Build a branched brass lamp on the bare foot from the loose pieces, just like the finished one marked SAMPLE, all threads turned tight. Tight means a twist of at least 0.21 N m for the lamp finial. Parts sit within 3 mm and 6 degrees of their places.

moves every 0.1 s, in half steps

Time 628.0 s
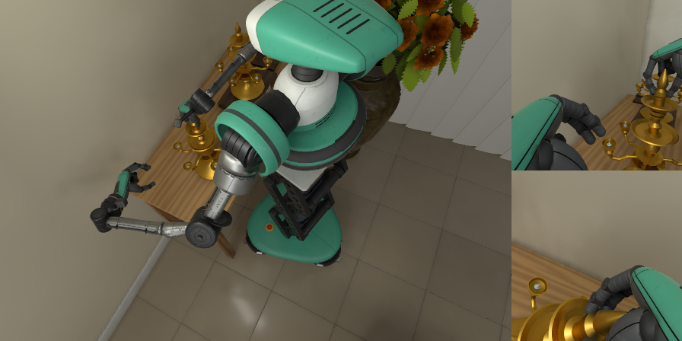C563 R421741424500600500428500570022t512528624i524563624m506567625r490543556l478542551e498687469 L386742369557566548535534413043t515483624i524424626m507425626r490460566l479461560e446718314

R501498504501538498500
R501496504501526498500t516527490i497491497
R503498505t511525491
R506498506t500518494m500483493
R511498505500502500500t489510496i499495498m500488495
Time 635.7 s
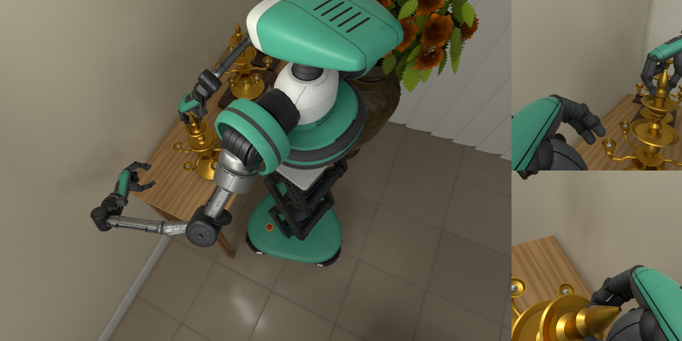C563 R422741426500600500400500505016t512530623i523566625m505557622r490543556l478542551e507678483 L386742370557567548535533412043t515483624i524424626m507425626r490460566l479461560e446718314

hold
R500496485498504499500t510514496i498490497m500499500
R500496481498506499500t499500500i499500500m499500500
Rt500499500i499501500m499501500
R501498484500502500500t501499500i499502500m500502500
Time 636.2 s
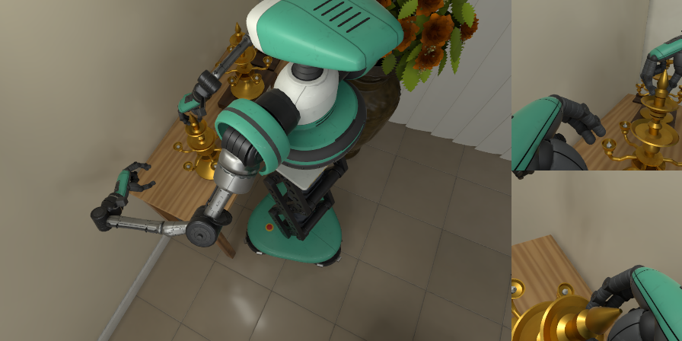C563 R421741426500600500400500508019t509528623i523567625m505558622r490543556l478542551e506679482 L386742370557567548535533412043t515483624i524424626m507425626r490460566l479461560e446718314

Rt503499500i500502500m500503500
Rt503498500i500503500m500503500
Rt505491501i500508500m501514502r500499504l500499503
R500498487t507485501i500513500m501522502
Rt506485501i500510500m502523502r500498507l501498506
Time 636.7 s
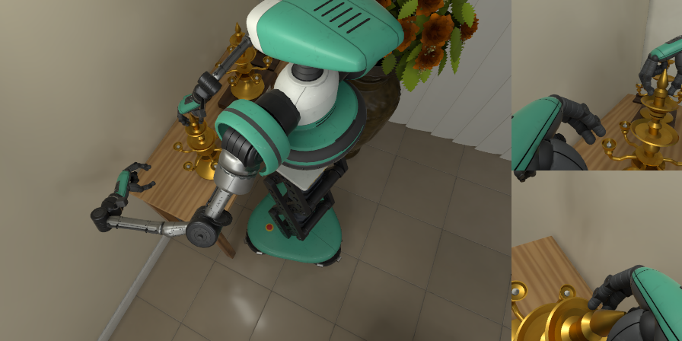C563 R422741424500600500400500508032t512522624i523573625m505567623r490542558l478541552e506679482 L386742370557566548535533413043t515483624i524424626m507425626r490460566l479461560e446718314

Rt502493500i501505500m501511501l500499503
Rt500499500m501501501r500500504
Rt499502500m500496500r500500502l500500502
Rm500497500r500500502
hold
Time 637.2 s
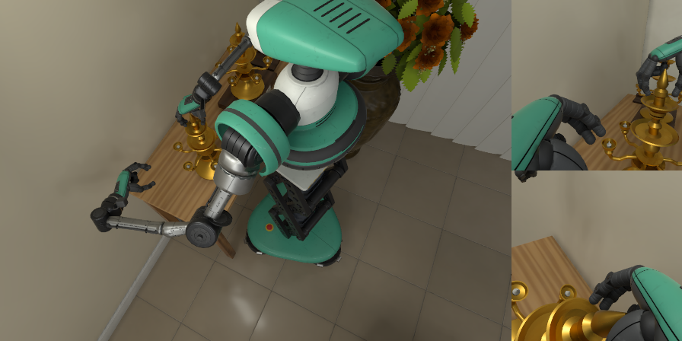C563 R422741424500600500400500508052t515513624i524580625m506580625r490541564l478540557e506679482 L386742370557566548535533413043t515483624i524424626m507425626r490460566l479461560e446718314

Rr500500502l500500502
R500492500r500499501
R500480500
R500468500l501500501
R502466501
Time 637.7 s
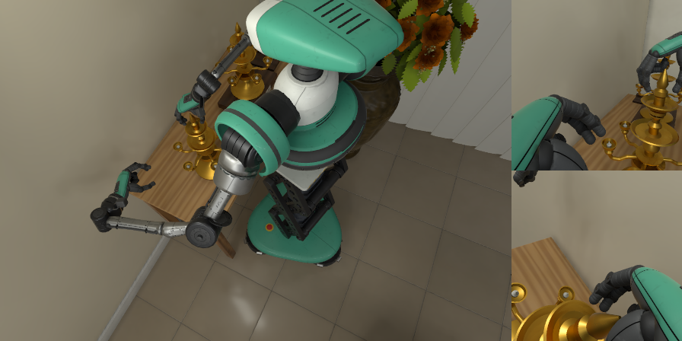C563 R421738424500600500400500508051t515513624i524580625m506580625r490540566l478539559e506677482 L386742369557566548535534413043t515483624i524424626m507425626r490460566l479461560e446718314

R502468501
R500470500
R500470500
R500470500
R500468500
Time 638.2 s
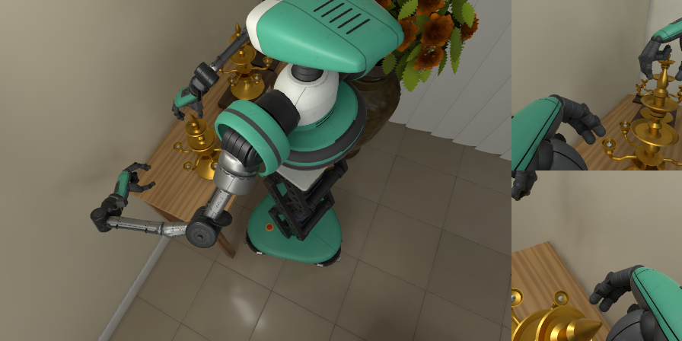C563 R422730424500600500400500508051t515513624i524580625m506580625r490540566l479539560e506674483 L386742369557566548535534413043t515483624i524424626m507425626r490460566l479461560e446718314

R500468500
R503464499e497476501
R509458497
R518446491501498503500
R530434484501496504500
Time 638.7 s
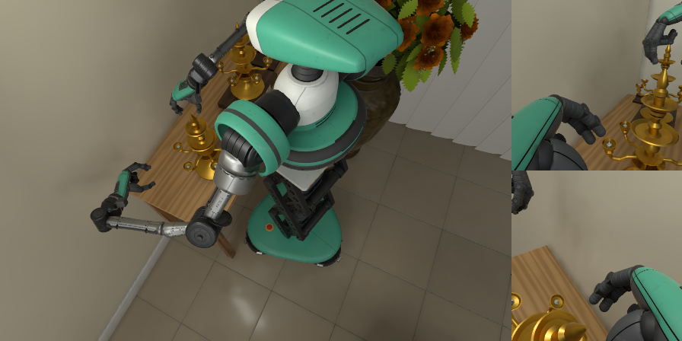C563 R423720423499600500400499507051t515513624i524580625m506580625r490540566l479539560e506669484 L386742369557566548535534413043t515483624i524424626m507425626r490460566l479461560e446718314

R541424477501492504500
R554418468499488504500
R564418463499486504500e516462515
R569418461496486505500e521458515
R568424462496486505500e519462512
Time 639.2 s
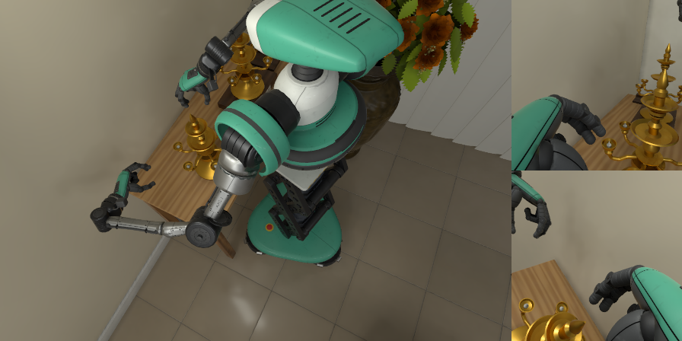C563 R436700415494600499400494498051t515513624i524580625m506580625r490540566l479539560e510660488 L386742369557566548535534413043t515483624i524424626m507425626r490460566l479461560e446717314

R563434465496486505500
R553440470496490505500
R543452476497492503500
R530468484497494501500
hold
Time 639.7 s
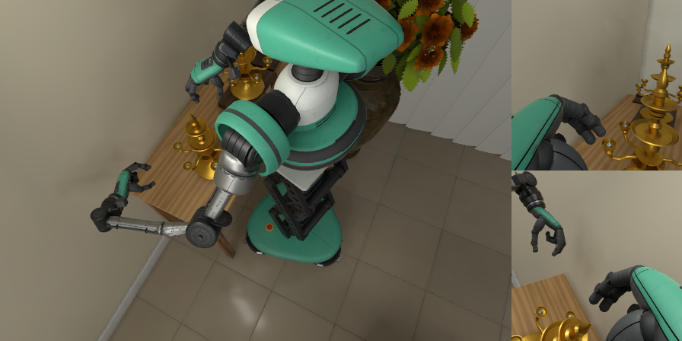C563 R449686408490599496401489490051t515513624i524580625m506580625r490540566l479539560e513655490 L386742369557566548535534413043t515483624i524424626m507425626r490460566l479461560e446718314

hold
hold
hold
hold
hold
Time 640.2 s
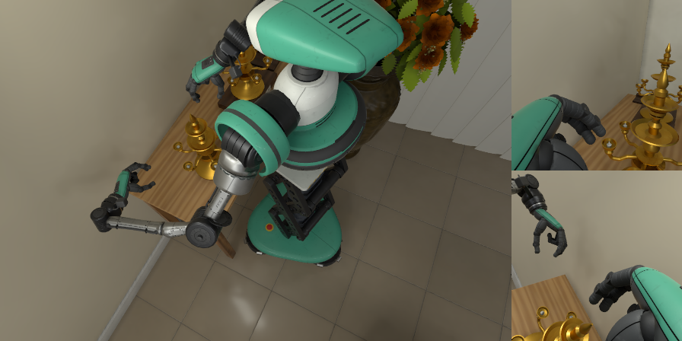C563 R449686408490599495401490489051t515513624i524580625m506580625r490540566l479539560e514655490 L386742369557566548535534413043t515483624i524424626m507425626r490460566l479461560e446718314

hold
hold
hold
hold
hold
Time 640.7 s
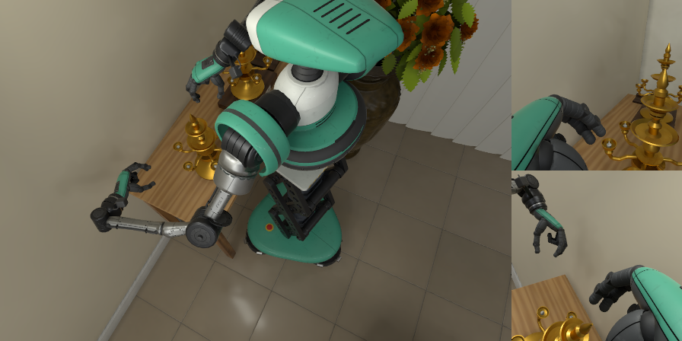C563 R449686408490599495401490489051t515513624i524580625m506580625r490540566l479539560e514655490 L386742369557566548535534413043t515483624i524424626m507425626r490460566l479461560e446718314

done
